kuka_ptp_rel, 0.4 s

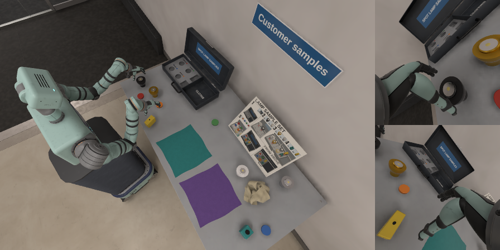R joints 31 -10 -10 127 55 -162 81, 431 -107 204, 0 0 -100, 100 0 0, 81, tips 13 -10 103, 18 89 104, 3 90 105. L joints 32 17 0 98 47 -107 45, 556 253 113, 0 0 -100, -100 0 0, 81, tips 13 10 103, 18 -89 104, 3 -90 105. Torso joints 295. Base. Camera 215 -712 1207, 28 33 -90, 75 -67 -2

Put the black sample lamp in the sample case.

L: PTP_REL {A1 -2.69, A2 0.33, A3 -2.12, A4 -3.01, A5 -3.80, A6 8.21, A7 -2.94}
